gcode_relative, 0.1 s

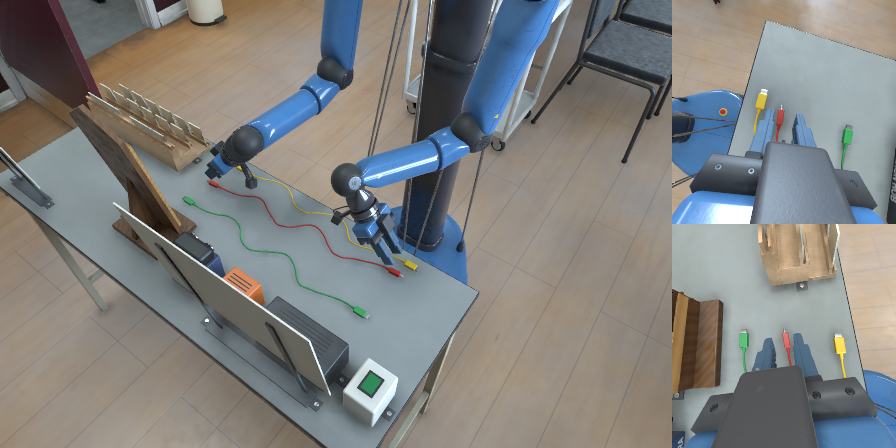R 458 -395 74, 5 -65 -76, -100 -7 0, 28. L 412 157 75, -4 56 -82, 100 8 0, 29. Base. Camera 1048 477 1035, -51 -39 -77, -60 80 -1

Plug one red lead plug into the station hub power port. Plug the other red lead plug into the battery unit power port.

T1 G91 G1 X0.2 Y-0.1 Z-3.5
T2 G91 G1 X0.1 Y0.0 Z-3.8
